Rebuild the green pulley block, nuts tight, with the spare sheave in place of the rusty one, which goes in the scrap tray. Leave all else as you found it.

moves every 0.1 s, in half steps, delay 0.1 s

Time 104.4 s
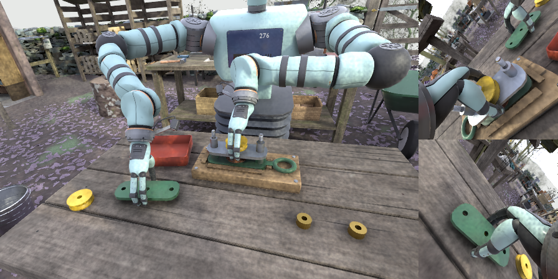C530 R457589345500600500492500400067t512499604i517579605m503579606e424517428 L513576366500600500527500596055t513494604i518426605m503426605e592530368

Lt501476497i499515499m500508499
L502496501
L502490501t501477497i500516499m500509499
L502482501
L502472501
L500466503
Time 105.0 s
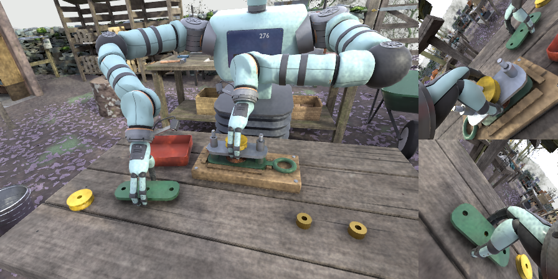C530 R457589345500600500492500400067t512499604i517579605m503579606e424517428 L513575365500600500527500596054t513493605i518427605m503427605e591529368

L502462504
L503464503
L502466501
L502466501
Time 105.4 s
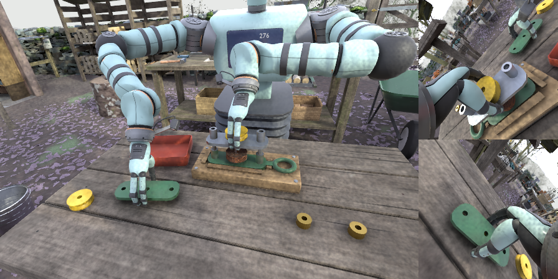C530 R457588345500600500492500400067t512499604i517579605m503579606e424517428 L513568366500600500527500596054t513493605i518427605m503427605e591524367

L502468501
L500468503
L502472504
L503478503
